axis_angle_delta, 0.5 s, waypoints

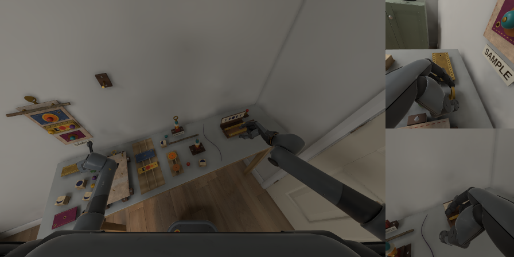R 549 -261 199, 26 68 -68, 95 -29 7, 21, tips 16 20 123, 26 72 125, 6 44 75, -13 40 66. L 473 589 29, 62 21 -76, 47 -87 14, 13, tips 16 -26 123, 25 -67 125, 6 -44 73, -13 -40 64. Base. Head 0 50. Camera 127 0 729, 64 0 -77, 0 -100 0

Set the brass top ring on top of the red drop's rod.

right position: 0.0 0.0 0.0; gripper: 2.1; thumb: 0.0 0.0 0.0; index: 0.0 0.0 0.0; middle: 0.0 0.0 0.0; ring: 0.0 0.0 0.0
left position: 0.1 -1.1 5.0; rotation: -0.01 0.01 -1.00 2.0; gripper: 0.0; thumb: 0.1 -1.1 -0.2; index: -0.1 1.0 -0.2; middle: 0.0 0.0 -0.5; ring: 0.0 0.0 -0.5
base: 0.0 0.0 0.0
head: 0.1 -0.2
